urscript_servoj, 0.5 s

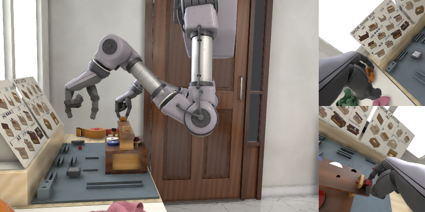R joints -17 12 130 8 -76 9, 376 -301 196, -1 3 -100, 100 -1 -1, 3, tips 15 33 124, 21 58 125, 5 45 63, -12 42 56, -28 40 51. L joints -8 15 142 11 -96 12, 380 300 294, 0 0 -100, -100 0 0, 38, tips 15 -10 124, 24 -82 125, 5 -44 74, -11 -40 66, -27 -38 59. Torso joints 584. Base. Camera 58 1234 438, 9 -99 -12, -100 -9 2
servoj([-0.2942, 0.2106, 2.2742, 0.1433, -1.3307, 0.1642]) # right
rq_move(247) # right
set_thumb([0.015, 0.033, 0.124]) # right
set_index([0.021, 0.058, 0.125]) # right
set_middle([0.005, 0.045, 0.063]) # right
set_ring([-0.012, 0.042, 0.056]) # right
set_little([-0.028, 0.040, 0.051]) # right
servoj([-0.1401, 0.2673, 2.4869, 0.1885, -1.6773, 0.2101]) # left
rq_move(154) # left
set_thumb([0.015, -0.010, 0.124]) # left
set_index([0.024, -0.082, 0.125]) # left
set_middle([0.005, -0.044, 0.074]) # left
set_ring([-0.011, -0.040, 0.066]) # left
set_little([-0.027, -0.038, 0.059]) # left
set_torso([0.584])
set_base([0.000, 0.000, 0.0000])

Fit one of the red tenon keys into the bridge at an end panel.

servoj([-0.2977, 0.1798, 2.2849, 0.1499, -1.3395, 0.1577]) # right
rq_move(255) # right
set_thumb([0.019, 0.050, 0.118]) # right
set_index([0.020, 0.041, 0.118]) # right
set_ring([-0.012, 0.043, 0.056]) # right
set_little([-0.028, 0.041, 0.051]) # right
servoj([-0.1406, 0.2703, 2.4870, 0.1902, -1.6767, 0.2122]) # left
set_thumb([0.014, -0.010, 0.124]) # left
set_ring([-0.012, -0.040, 0.065]) # left
set_base([0.000, 0.000, 0.0001])
